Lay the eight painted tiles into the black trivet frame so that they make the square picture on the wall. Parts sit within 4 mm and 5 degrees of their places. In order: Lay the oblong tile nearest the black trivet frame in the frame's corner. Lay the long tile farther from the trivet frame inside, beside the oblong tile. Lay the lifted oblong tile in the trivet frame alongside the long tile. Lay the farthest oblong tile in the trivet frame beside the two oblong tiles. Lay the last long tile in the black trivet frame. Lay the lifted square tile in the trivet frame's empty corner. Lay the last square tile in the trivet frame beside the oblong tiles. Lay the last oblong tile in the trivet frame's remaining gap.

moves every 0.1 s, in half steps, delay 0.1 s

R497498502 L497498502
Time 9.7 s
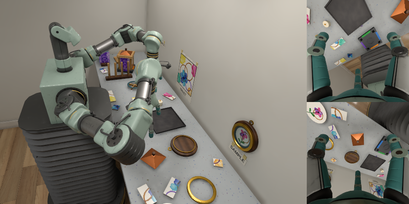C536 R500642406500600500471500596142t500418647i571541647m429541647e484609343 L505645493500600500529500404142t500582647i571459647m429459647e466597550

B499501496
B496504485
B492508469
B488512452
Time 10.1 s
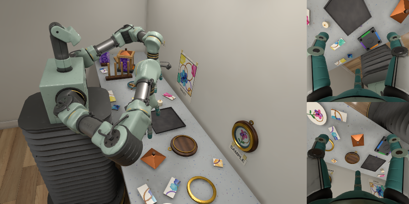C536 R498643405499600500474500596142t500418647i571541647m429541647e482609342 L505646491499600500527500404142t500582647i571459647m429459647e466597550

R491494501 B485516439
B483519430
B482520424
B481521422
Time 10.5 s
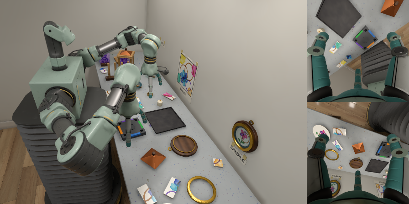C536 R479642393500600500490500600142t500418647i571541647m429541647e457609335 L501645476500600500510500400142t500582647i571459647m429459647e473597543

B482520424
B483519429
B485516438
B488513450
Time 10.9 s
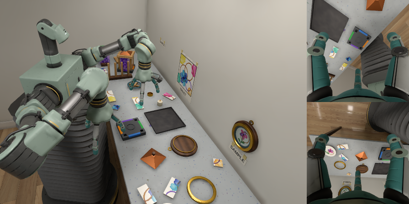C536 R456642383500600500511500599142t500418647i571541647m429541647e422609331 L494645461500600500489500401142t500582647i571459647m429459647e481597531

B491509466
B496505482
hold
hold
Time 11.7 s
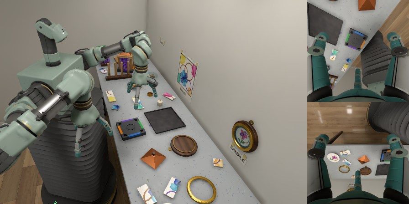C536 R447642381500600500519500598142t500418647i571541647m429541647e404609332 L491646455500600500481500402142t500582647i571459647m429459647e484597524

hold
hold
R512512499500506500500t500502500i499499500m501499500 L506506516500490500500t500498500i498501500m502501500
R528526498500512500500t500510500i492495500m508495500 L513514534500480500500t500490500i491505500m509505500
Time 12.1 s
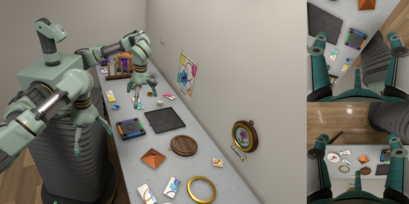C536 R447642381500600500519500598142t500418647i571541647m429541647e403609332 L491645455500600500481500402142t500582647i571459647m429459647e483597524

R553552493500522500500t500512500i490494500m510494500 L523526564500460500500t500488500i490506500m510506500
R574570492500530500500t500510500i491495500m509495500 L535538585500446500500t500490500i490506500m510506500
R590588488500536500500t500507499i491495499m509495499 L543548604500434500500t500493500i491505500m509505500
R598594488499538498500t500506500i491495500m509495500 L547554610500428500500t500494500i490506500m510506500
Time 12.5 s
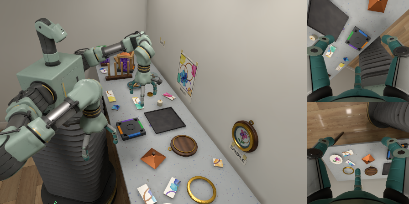C536 R456651379500600501532500595122t500431647i560534647m440534647e407612332 L495650465500600500504500400121t500569647i559466647m441466647e484600532

R601598486499540498500t500505500i491495500m509495500 L548554615500426500500t500495500i490506500m510506500
R599598487499540498500t500506500i490494500m510494500 L548552615500424500500t500494500i490505500m510505500
R600598484499540498500t500507500i491495500m509495500 L548552615500424500500t500493500i496502500m504502500
R598596485499540498500t500508500i496498500m504498500 L548552615502424499500t500492500i496502500m504502500
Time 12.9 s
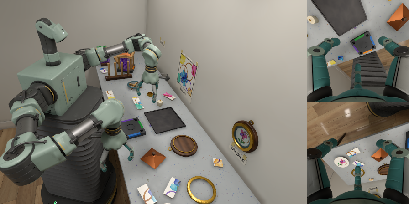C536 R473668377499600500552500585099t500439647i548528647m452528647e417621334 L504660483499600500546500411098t500561647i547472647m453472647e484609549

R600596484499540498500t500508500i497498500m503498500 L548554615502426499500t500492500i497502500m503502500
R598596485499540498500t500497500 L549554617502426499500t500502500
R594592486499538498500t500500501i492496499m508496499 L548554615500426500500t500499500i492505499m508505499
R588584487499536498500t500503500i499500500m501500500 L548554615500424500500t500497500i499501500m501501500
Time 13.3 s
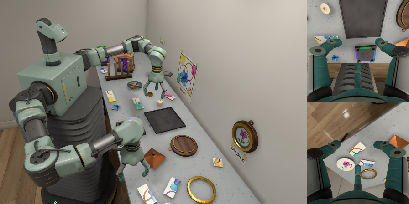C536 R490685374499600500571500571089t500443647i544525647m456525647e427630339 L513669503500600500579500439089t500556647i544474647m456474647e480616563

R576576488499530498500 L548554615500424500500e474554555
R564570491499526498500t500504499 L548554615502424499500t500500499e476550547
R546564493499520498500t500503500 L549554614502426499500t500498500
R533556495501514497500 L548554612502426499500t500498500
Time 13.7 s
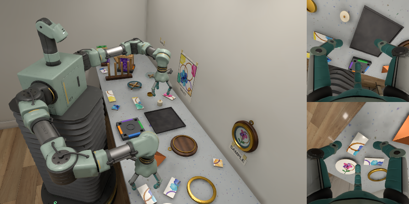C536 R503699371499600500582501557085t500448647i543525647m457525647e436638346 L522679522499600500598501479085t500553647i543475647m457475647e475624574

R518546495501508497500t500501500 L548552612501426497500
R508536497 L548552612501424497500
R502520499499502498500 L547552610502426499500
L547552610500426500500
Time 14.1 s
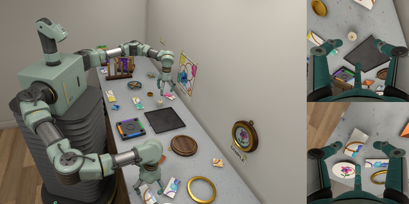C536 R507707371500600500585500553084t500450647i543525647m457525647e439644349 L530688541500600500597500523084t500551647i543475647m457475647e471631580

R498500501 L544548603500432500500
R498498501 L539544594502436499500
L534542580502446499500
L528542568502454499500
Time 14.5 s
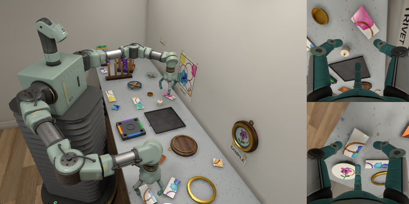C536 R507708371500600500585500552084t500450647i543525647m457525647e439645349 L538697558499600500581501559084t500551647i543475647m457475647e471636580

L520542552501466497500
L513540537501474497500
L508536523
L503530512500492500500
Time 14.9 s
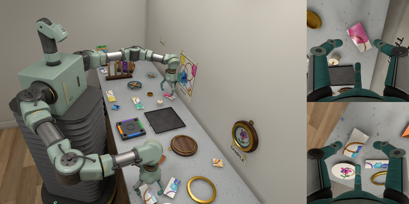C536 R507708371500600500585500553084t500450647i543525647m457525647e439645349 L542704567500600500567500574084t500551647i543475647m457475647e472640579

L501518504
hold
hold
hold
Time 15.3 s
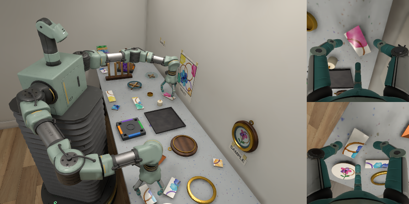C536 R507708371500600500585500553084t500450647i543525647m457525647e439645349 L543708568500600500566500576084t500551647i543475647m457475647e472642577

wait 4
L496496498
R497496499 L495494496
L495492496
hold
R494496499
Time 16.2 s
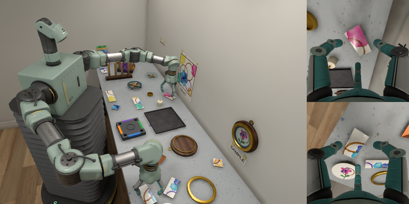C536 R507707371500600500585500553084t500450647i543525647m457525647e439644349 L542707568500600500566500576084t500551647i543475647m457475647e472642578

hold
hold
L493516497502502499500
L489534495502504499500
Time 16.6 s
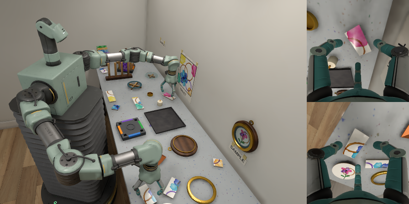C536 R506707371500600500585500553084t500450647i543525647m457525647e439644349 L542707568500600500566500576084t500551647i543475647m457475647e472642578

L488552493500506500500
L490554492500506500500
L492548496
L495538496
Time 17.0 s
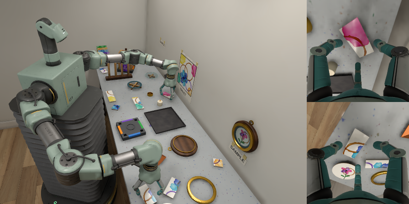C536 R506707371500600500585500553084t500450647i543525647m457525647e439644349 L541716567500600500568500573084t500551647i543475647m457475647e472646578

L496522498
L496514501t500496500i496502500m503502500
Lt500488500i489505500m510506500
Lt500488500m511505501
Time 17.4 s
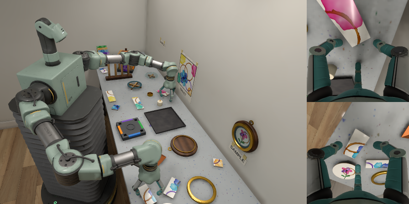C536 R506707371500600500585500553084t500450647i543525647m457525647e439644349 L541718566500600500568500573082t500549647i544476646m457476646e472648577

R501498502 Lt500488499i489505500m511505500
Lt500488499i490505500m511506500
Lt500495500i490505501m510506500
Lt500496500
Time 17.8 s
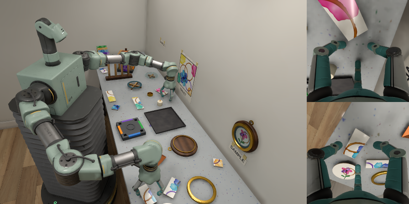C536 R506707370500600500585500553084t500450647i543525647m457525647e439644349 L541718566500600499568500573059t500534646i535480646m466481646e472648577

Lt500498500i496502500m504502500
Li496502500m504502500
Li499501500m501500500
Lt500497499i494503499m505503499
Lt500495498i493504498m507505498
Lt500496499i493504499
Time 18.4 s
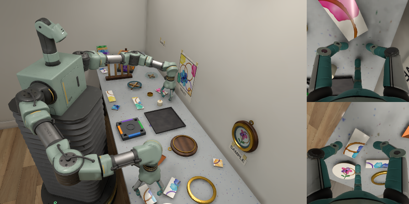C536 R506707371500600500585500553084t500450647i543525647m457525647e439644349 L541718566500600500568500573049t500531646i530483646m472483646e472648577

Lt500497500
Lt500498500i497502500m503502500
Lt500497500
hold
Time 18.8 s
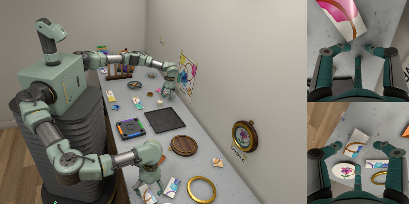C536 R506707371500600500585500553084t500450647i543525647m457525647e439644349 L541718567501600500568499573037t500527645i523486644m478488644e472648577

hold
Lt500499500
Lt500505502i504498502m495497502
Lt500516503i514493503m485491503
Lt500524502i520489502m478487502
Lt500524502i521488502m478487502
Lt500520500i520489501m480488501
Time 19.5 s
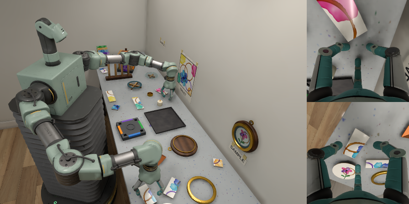C536 R506707371500600500585500553084t500450647i543525647m457525647e439644349 L541718566501600500568499573053t500536646i529483645m471483645e472648577

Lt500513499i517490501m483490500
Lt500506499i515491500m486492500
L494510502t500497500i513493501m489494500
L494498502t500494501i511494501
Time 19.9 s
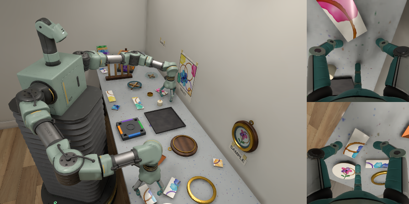C536 R506707371500600500585500553084t500450647i543525647m457525647e439644349 L541718567500600500568500573091t500557646i543475645m454473646e472648577

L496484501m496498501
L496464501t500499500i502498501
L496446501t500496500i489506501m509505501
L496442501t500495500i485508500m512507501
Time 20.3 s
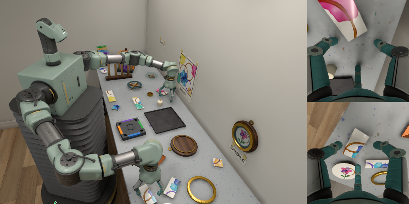C536 R507707371500600500585500553084t500450647i543525647m457525647e439644349 L541717567500600500568500573099t500551647i553470646m448470646e472647577

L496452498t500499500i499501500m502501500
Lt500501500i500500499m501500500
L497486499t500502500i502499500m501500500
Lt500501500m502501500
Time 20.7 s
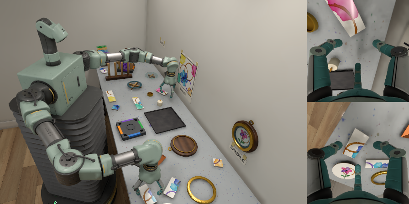C536 R506707371500600500585500553084t500450647i543525647m457525647e439644349 L541709567500600500568500573086t500549647i545474647m454474647e471643579

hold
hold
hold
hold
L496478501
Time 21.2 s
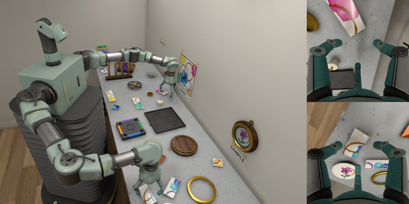C536 R506707371500600500585500553084t500450647i543525647m457525647e439644349 L541709567500600500568500573085t500550647i544475647m456474647e471642579

L490462507
L470454527
L447462550
L433476566
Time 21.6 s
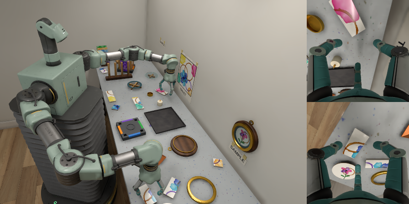C536 R507707371500600500585500553084t500450647i543525647m457525647e439644349 L539704569500600500568500573085t500550647i544475647m456474647e470640581

L433490569
L446510555
L459524539
L476532521
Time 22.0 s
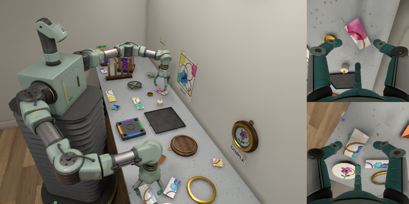C536 R506707371500600500585500553084t500450647i543525647m457525647e439644349 L529703580500600500568500573085t500550647i544475647m456474647e460639592

L487530509
L494520502
hold
hold
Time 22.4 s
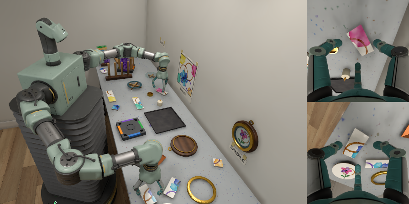C536 R507707371500600500585500553084t500450647i543525647m457525647e439644349 L527708582500600500568500573085t500550647i544475647m456474647e457641594

hold
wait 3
L499512498
L499530498
L499548498500498500500
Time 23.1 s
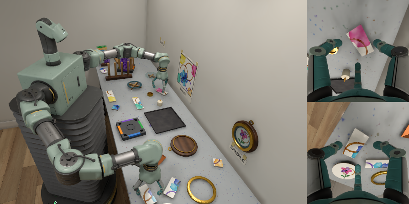C536 R506707371500600500585500553084t500450647i543525647m457525647e439644349 L527709582500600500568500573085t500550647i544475647m456474647e457641594

L499552498
L499544498
L499534498
L496520498
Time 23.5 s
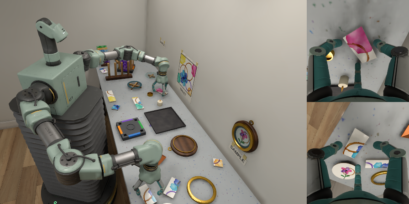C536 R507707371500600500585500553084t500450647i543525647m457525647e439644349 L527718582500600500568500574085t500550647i544475647m456474647e458645592

Lt500496500i496502500m503502500
Lt500488500i489506500m510506500
Lt500488500
Lt500488500i489505501m511506501
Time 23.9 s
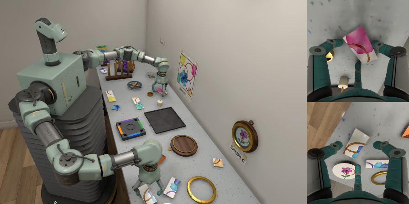C536 R506707371500600500585500553084t500450647i543525647m457525647e439644349 L527718582500600500567500574076t500544647i542477646m459477646e458646592

Lt500488499i490505500m510506500
L497512502t500500499i500499500m510506500
Lm511506500
Lt500495499i497502500m502502499
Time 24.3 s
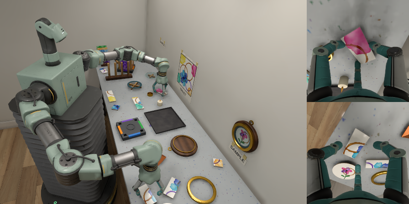C536 R506707371500600500585500553084t500450647i543525647m457525647e439644349 L527718581500600499568500574067t500540647i538478646m465479647e458646592

Lt500490498i491505499m505504498
Lt500490499
Lt500492499
hold
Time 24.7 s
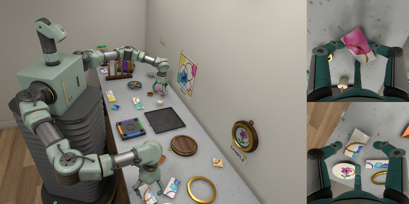C536 R506707371500600500585500553084t500450647i543525647m457525647e439644349 L527718581500600500568500574064t500539646i536478646m466479646e458646592

hold
L495492503
L496468501498502501500
L498430494498506501500i496506500m505505500
L502398477499516498500
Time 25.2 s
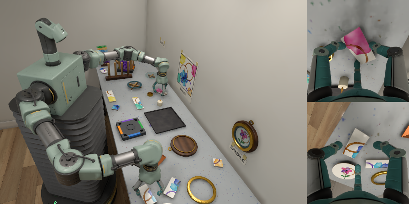C536 R507707371500600500585500553084t500450647i543525647m457525647e439644349 L527717582500600500568500574063t500539647i534478646m467479646e458645592

L508404440499538498500
L517430402498562497500
L524464374496578498500
L529486363496586498500m503506499
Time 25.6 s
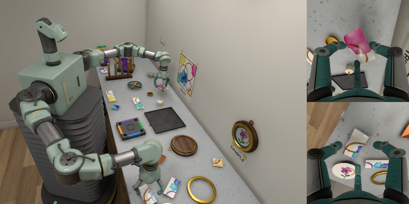C536 R506707371500600500585500553084t500450647i543525647m457525647e439644349 L528703574501600499580500560062t500539647i534479646m468479646e459639592

L528494361496588498500
L528496361497590495500
L525496361497588495500
L525496361496588493500
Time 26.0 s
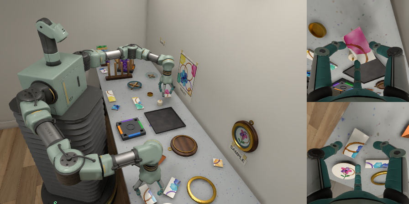C536 R507707371500600500585500553084t500450647i543525647m457525647e439644349 L534702551501600497599500514062t500539647i534479646m468479646e468638583

L528496361497588492500
L528496361497588492500
L526496362497588492500t500491498i498505499m502506499
L526496365497588492500
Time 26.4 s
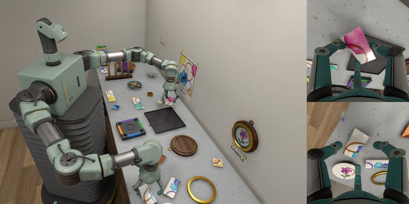C536 R506707371500600500585500553084t500450647i543525647m457525647e439644349 L538702528502600494593496463062t500539647i534479646m468479646e478638570

L525496371499584491500
L524498381499578491500
L520508393499568491500
L518518411497558492500
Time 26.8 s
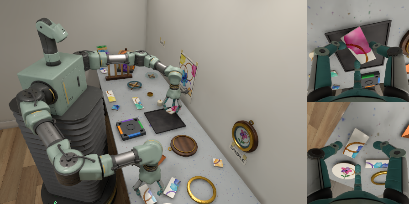C536 R507707371500600500585500553084t500450647i543525647m457525647e439644349 L543702506503600492564492423062t500539647i534479646m467479646e485637554

L512534435498544494500
L506542458499528496500i499505499
L502544477501516497500
L501534490
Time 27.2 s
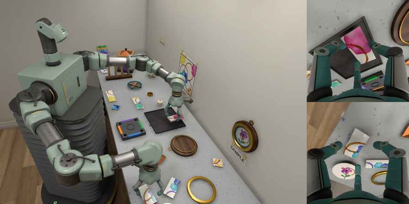C536 R506707371500600500585500553084t500450647i543525647m457525647e439644349 L546706492503599490539490408062t500539647i534479646m467479646e488640543

L499522498
hold
hold
hold
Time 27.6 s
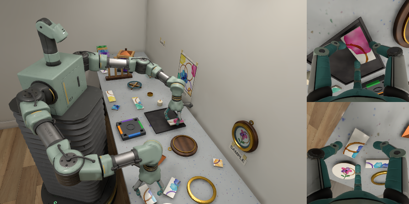C536 R506707371500600500585500553084t500450647i543525647m457525647e439644349 L546712491504599490536490407063t500539647i534479646m467479646e489643541

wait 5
L495498503
hold
hold
L497496502
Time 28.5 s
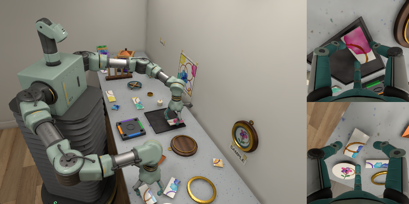C536 R506707371500600500585500553084t500450647i543525647m457525647e439644349 L546712491504599490536490407063t500539647i534479646m467479646e489643541

L498496501
hold
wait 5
L499500496500498500500
R498500501 L502502492497496499500
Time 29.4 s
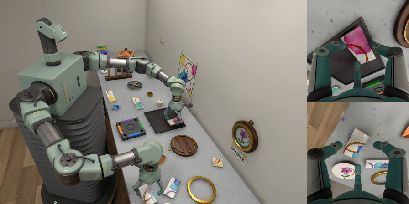C536 R506707371500600500585500553084t500450647i543525647m457525647e439644349 L546712491504599490536490407063t500539647i534479646m467479646e489643541

R501514497 L502506492
R503530493500502500500 L499508498
R503542491 L498514501500498500500
R502548492 L497518502
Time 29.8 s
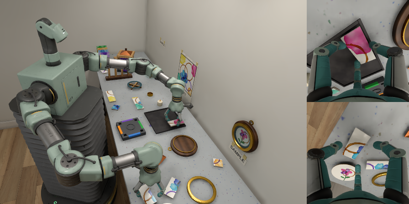C536 R507710370500600500585500552084t500450647i543525647m457525647e439646349 L547713490504599489538489408063t500539647i534479646m467479646e489644540

R499542496 L499514503
R499534498 L502506503
R497518499
R498508501 Li500505500
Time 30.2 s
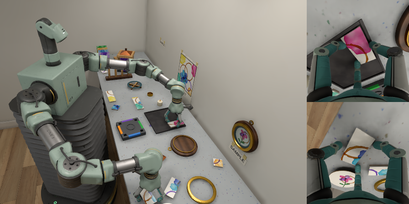C536 R507718369500600500586500552084t500450647i543525647m457525647e439650350 L547715490504599490538489408063t500539647i534479646m467479646e489645539

L499500503
Rt500504500i496498500m504498500 Lt500493499i500504500m502505500
Rt500512500i490494500m510494500 Lt500498500i500501500m501502500
Rt500512500 L498500501t500501500i501500500m499500500
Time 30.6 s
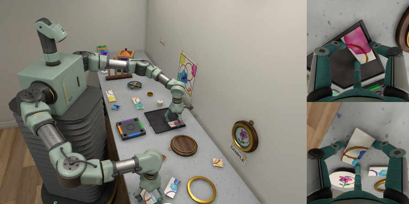C536 R508718369501600500586499552081t500452647i543525647m458524647e439650350 L547715490504599490538489408063t500540647i534479646m467479646e489645539

Rt500512500i490494500m510494500 Lt500502500i502499500m498499500
Rt500501500m511494500 Lt500503500i504498500m497498500
Rt500503499i498498499m502498499 Lm496498500
Rt500507498i495496498m504496498 Li504498500
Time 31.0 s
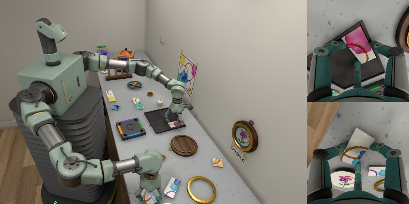C536 R508718369501600500586500552064t500459647i535521647m467520647e439650350 L547715490504599490538489408067t500543647i536478646m466479646e489645538

Ri495496499m502497499 Lm496498500
Ri495495499m503496499 Li503498500
Rt500508499 L497498499
L498498497m498498501
L499498496m498498501
L501498494
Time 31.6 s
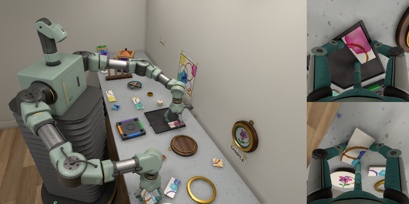C536 R508718369500600500586500552063t500460647i534520646m467520646e440650350 L547715490504599490538489408072t500544647i539477646m463477646e489645538

Ri497494499m503495499 L499498496i498501501
Li498501500
L496498501m499501501
L495498503i498501500
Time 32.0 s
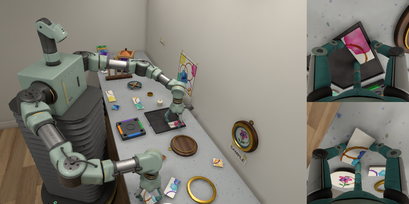C536 R508718369500600500586500552063t500460647i534520646m467520646e440650351 L548715490504599490538489408073t500544647i538477646m463475646e489645537

R496502501 Li499501500m499502500
Rm502495500
hold
L498498501
